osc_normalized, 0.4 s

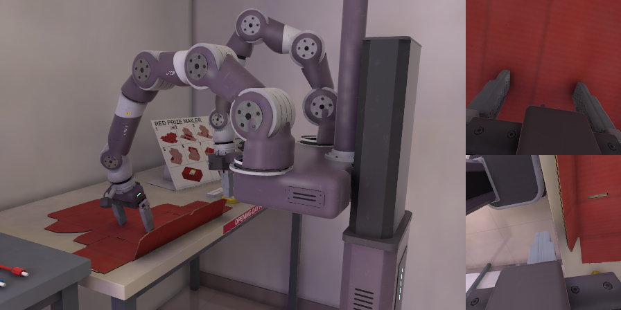R 304 -101 97, -12 1 -99, 99 -2 -12, 0. L 509 80 19, 0 -34 -94, -100 -1 0, 94. Base. Camera -293 926 435, 49 -85 -18, -87 -50 2

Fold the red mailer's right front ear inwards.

[0.093, -0.158, -0.353, -0.004, -0.091, -0.053, 1.00, 0.002, -0.001, -0.001, 0.000, 0.000, 0.000, -1.00, 0.000, 0.000, 0.000]
